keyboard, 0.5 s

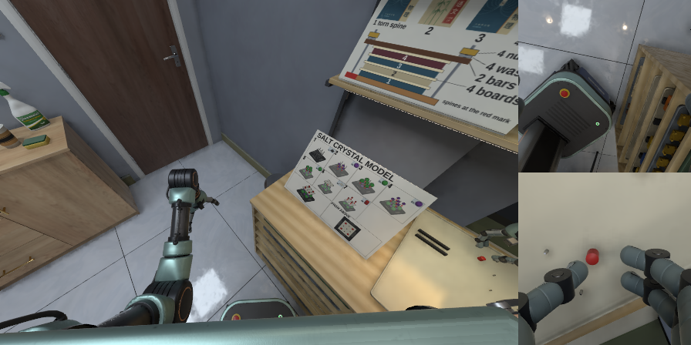R 781 615 183, 0 100 0, -19 -1 98, 26, tips 0 -22 146, 12 20 147, -12 21 147. L -233 654 334, 0 100 0, 65 0 76, 126, tips 0 75 145, 12 -74 147, -12 -74 147. Base. Camera 1459, 0 76 66, 100 0 0

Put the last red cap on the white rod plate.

R> d7 f12 s11 x1
